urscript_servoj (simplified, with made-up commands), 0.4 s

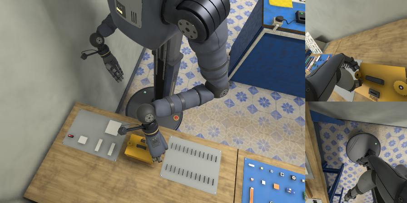R joints -45 9 0 122 39 -75 95, 175 -113 71, 9 92 -37, -8 -36 -93, 96, tips 15 -12 123, 21 106 124, 4 106 125, -13 107 122, -28 104 102. L joints -17 22 -16 121 -21 -96 86, 342 311 102, 0 -1 -100, -41 -91 0, 30, tips 16 -24 124, 24 -69 125, 6 -69 125, -10 -41 62, -21 -39 57. Torso joints 875. Base. Camera 424 392 847, -31 -30 -90, -68 73 -1
right: servoj([-0.7844, 0.1643, -0.0069, 2.1334, 0.6768, -1.3047, 1.6545])
right: rq_move(0)
right: set_thumb([0.015, -0.012, 0.123])
right: set_index([0.021, 0.106, 0.124])
right: set_middle([0.004, 0.106, 0.125])
right: set_ring([-0.013, 0.107, 0.122])
right: set_little([-0.028, 0.104, 0.102])
left: servoj([-0.2910, 0.3922, -0.2712, 2.1081, -0.3639, -1.6737, 1.4962])
left: rq_move(176)
left: set_thumb([0.016, -0.024, 0.124])
left: set_index([0.024, -0.069, 0.125])
left: set_middle([0.006, -0.069, 0.125])
left: set_ring([-0.010, -0.041, 0.062])
left: set_little([-0.021, -0.039, 0.057])
set_torso([0.875])
set_base([0.000, 0.000, 0.0000])

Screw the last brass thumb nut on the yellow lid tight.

right: servoj([-0.7837, 0.1636, -0.0079, 2.1298, 0.6767, -1.3020, 1.6524])
left: servoj([-0.2084, 0.2589, -0.2445, 2.0297, -0.4610, -1.8541, 1.6336])
left: set_thumb([0.015, -0.025, 0.125])
left: set_ring([-0.010, -0.041, 0.065])
left: set_little([-0.021, -0.039, 0.059])
set_torso([0.876])
set_base([0.000, 0.000, 0.0001])
